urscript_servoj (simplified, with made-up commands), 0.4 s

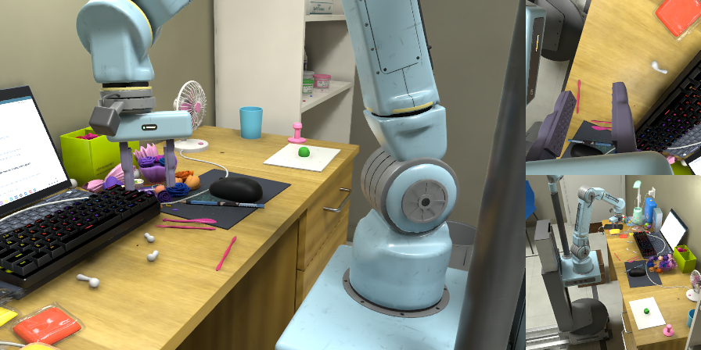R joints -31 11 2 116 -7 64 62, 376 236 1023, -10 11 -99, 80 61 -2, 40. Torso joints 477. Camera -10 688 1235, 39 -86 -33, -91 -41 2
servoj([-0.5439, 0.1998, 0.0286, 2.0228, -0.1296, 1.1196, 1.0868])
rq_move(113)
set_torso([0.477])

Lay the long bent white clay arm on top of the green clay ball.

servoj([-0.4509, 0.2979, 0.1248, 1.9479, -0.2374, 1.2367, 0.4371])
